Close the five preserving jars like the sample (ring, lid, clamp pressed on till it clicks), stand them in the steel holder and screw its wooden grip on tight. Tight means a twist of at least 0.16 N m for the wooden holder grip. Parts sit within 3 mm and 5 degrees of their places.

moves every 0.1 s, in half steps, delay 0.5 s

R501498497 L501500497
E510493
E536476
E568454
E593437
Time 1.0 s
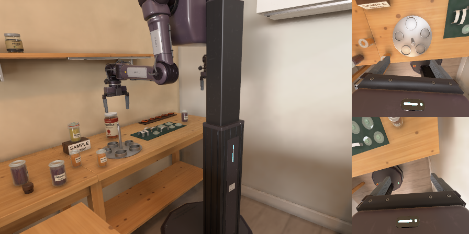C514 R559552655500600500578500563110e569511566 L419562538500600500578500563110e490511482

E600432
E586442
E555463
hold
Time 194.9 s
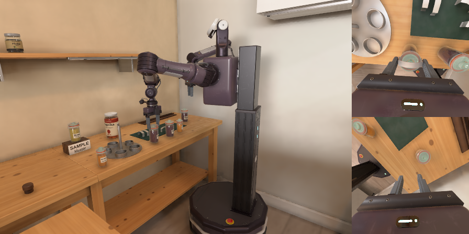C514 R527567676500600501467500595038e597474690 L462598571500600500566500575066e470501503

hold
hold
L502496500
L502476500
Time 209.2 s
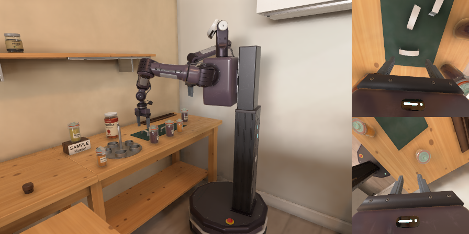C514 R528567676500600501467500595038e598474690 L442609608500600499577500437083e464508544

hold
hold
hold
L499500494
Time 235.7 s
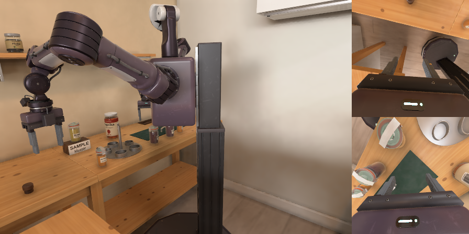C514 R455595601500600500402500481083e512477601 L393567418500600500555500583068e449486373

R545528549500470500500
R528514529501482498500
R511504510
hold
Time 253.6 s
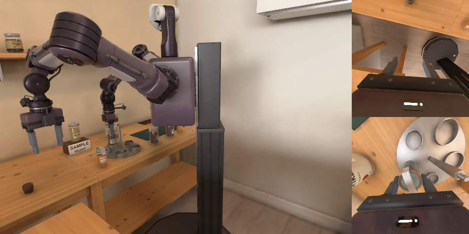C514 R401602558500600500542500409059e450486593 L393567418500600500555500583068e450486373

hold
hold
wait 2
R502486501
R502462501
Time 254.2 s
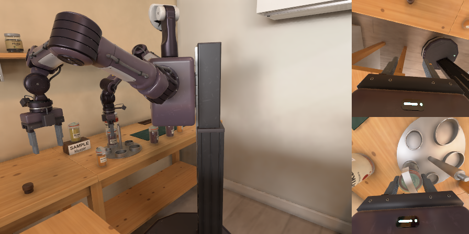C514 R401602558500600500543500409070e449486593 L393567418500600500555500583068e450486373

R502432501
R502404501
R510392507e549462508
R524394520500502500500e559470515
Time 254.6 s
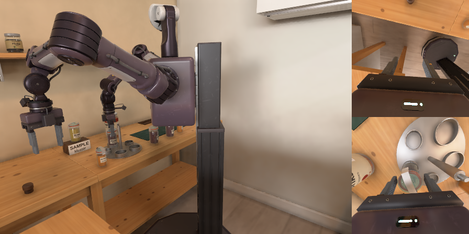C514 R401601558500600500542500409073e450485593 L393567418500600500555500583068e450486373

R545426544500504500500e572488530
R574476573501506498500e587520551
R588510585501508498500
R583518577501508498500
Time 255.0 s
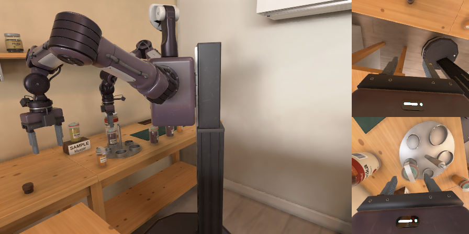C514 R402583559499600500543500409073e459478595 L393567418500600500555500583068e450486373

R577516570501506498500
R566514561501504498500e574556531
R557514552501504498500e563516508
R556512549503504499500e561468485
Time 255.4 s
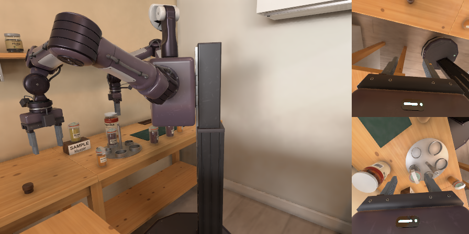C514 R415574572499600500539500408073e479481605 L393567418500600500555500583068e450486373

R561512554503504499500e560436467
R578514569501506498500e569436458
R591518584500508500500e578456458
R595520588500508500500
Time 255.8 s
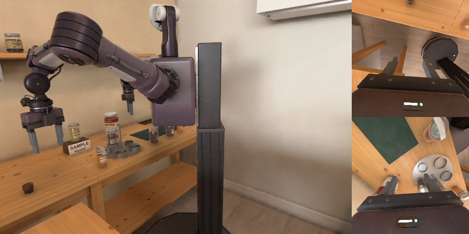C514 R429578586500600499535499406073e496492612 L393567419500600500555500583068e449486373

R597520589500508500500
R595520588500508500500
R595520588500508500500
R595518588503508499500
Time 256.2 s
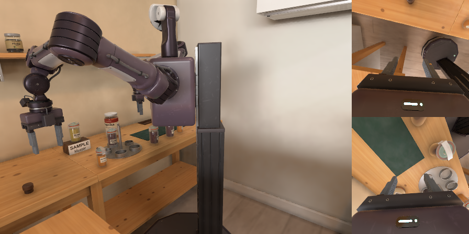C514 R445581601500600500531500405073e513480604 L393567418500600500555500583068e449486373

R593518587503508499500
R590518581500508500500
R580516574500506500500
R564512560502504501500
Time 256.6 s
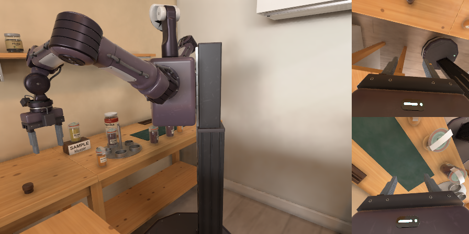C514 R465586620500600499525499403073e523474596 L393567418500600500555500583068e449486373

R547508540503504499500
R524502518
hold
R501498498500500500500
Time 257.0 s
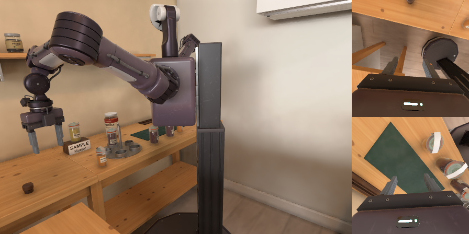C514 R484590639500600499520499402073e525474594 L393567418500600500555500583068e449486373

hold
hold
hold
hold
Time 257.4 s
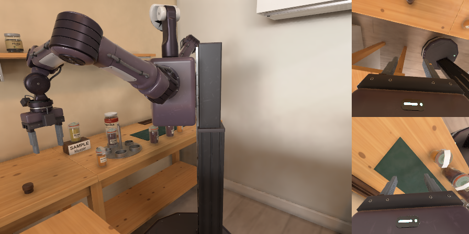C514 R490592645500600500518500402073e525475595 L393567418500600500555500583068e449486373

R500500496
hold
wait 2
B497505499
B491517498
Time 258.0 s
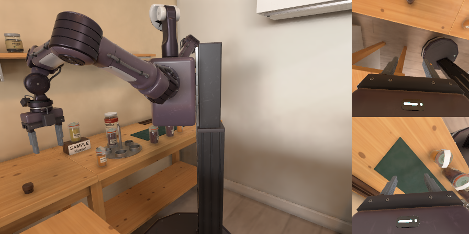C514 R490592645500600500518500402073e525475595 L393567418500600500555500583068e449486373

B484531496
B479541495
B477544495
R502496496 B480540496
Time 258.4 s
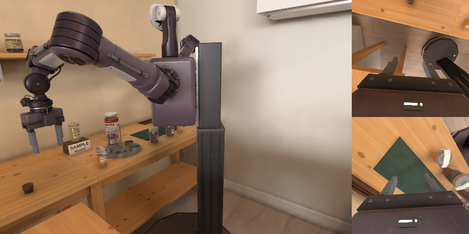C514 R490592644500600500518500402073e525475594 L393567418500600499556500583068e449486372

Re501508507 B486529496
B493513498
hold
hold
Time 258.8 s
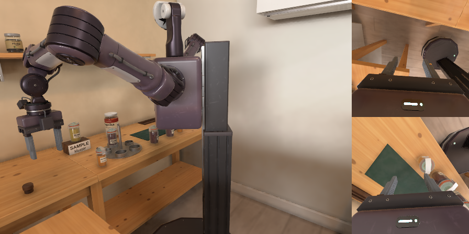C514 R500591627500600500517500401073e534474577 L400567402500600500557500582068e456487356

hold
hold
hold
hold
